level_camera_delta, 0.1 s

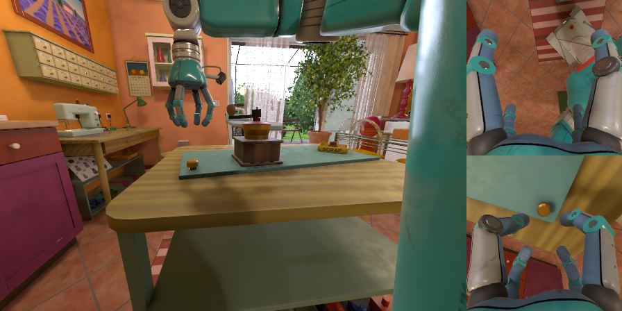R -102 11 384, 0 100 0, -18 0 -98, 53, tips 0 -33 123, 33 0 123, 0 33 123, -33 0 123. L -294 -283 82, 0 100 0, 71 0 71, 126, tips 0 73 123, 73 0 123, 0 -73 123, -73 0 123. Base. Head -45 14. Camera 924, 0 24 97, 100 0 0

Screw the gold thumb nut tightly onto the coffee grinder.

R498541499500455500501t500499500i501500499m500500500r500500500 L500500500 B500500500
